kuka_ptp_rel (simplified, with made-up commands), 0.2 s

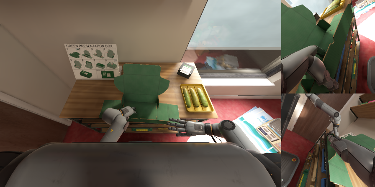R joints -49 41 9 131 96 -67 -86, 226 -255 866, 8 30 -95, 24 92 31, 27, tips 58 103 74, 33 143 96, 6 150 105, -22 144 97. L joints -28 14 -36 125 2 -63 -15, 330 84 822, -2 9 -100, -73 68 8, 96, tips 18 8 122, 29 -106 123, 6 -108 124, -13 -40 67. Torso joints 750. Base. Head 0 58. Camera 115 0 1491, 53 0 -85, 0 -100 0

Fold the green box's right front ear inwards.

R: PTP_REL {A1 -3.57, A2 -1.61, A3 -1.15, A4 -0.63, A5 -0.69, A6 0.79, A7 -4.58}
R: GRIP(27.3)
R: SET_middle({middle_x 0.0, middle_y -2.0, middle_z 1.9})
